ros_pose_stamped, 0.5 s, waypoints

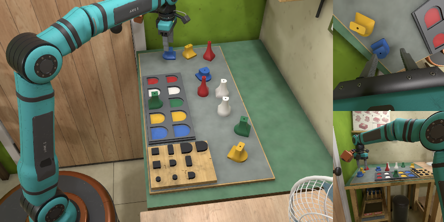R 594 496 96, 1 0 -100, -37 -93 0, 58. Base. Camera 520 -623 823, 3 70 -71, 100 -8 -4
pose: {position: {x: 0.5937, y: 0.4959, z: 0.0965}, orientation: {x: 0.982, y: -0.189, z: 0.003, w: 0.002}}
gripper: {position: 0.0576}
base: {forward: 0.0000, left: 0.0000, turn_left: 0.000}

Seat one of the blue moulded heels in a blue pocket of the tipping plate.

pose: {position: {x: 0.6008, y: 0.5246, z: 0.0766}, orientation: {x: 0.999, y: -0.052, z: 0.000, w: -0.001}}
base: {forward: 0.0001, left: 0.0000, turn_left: 0.000}
